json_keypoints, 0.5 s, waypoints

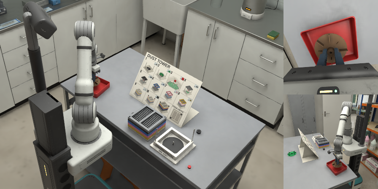R 383 341 925, 0 1 -100, 2 -100 -1, 21. Base. Camera -685 -1038 2283, 57 50 -65, 70 -72 6
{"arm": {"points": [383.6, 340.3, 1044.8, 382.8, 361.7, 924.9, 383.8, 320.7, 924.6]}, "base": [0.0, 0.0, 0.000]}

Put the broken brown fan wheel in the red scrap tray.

{"arm": {"points": [386.0, 335.8, 1027.3, 385.3, 354.5, 907.5, 386.2, 319.4, 907.1]}, "base": [0.2, 0.0, 0.000]}
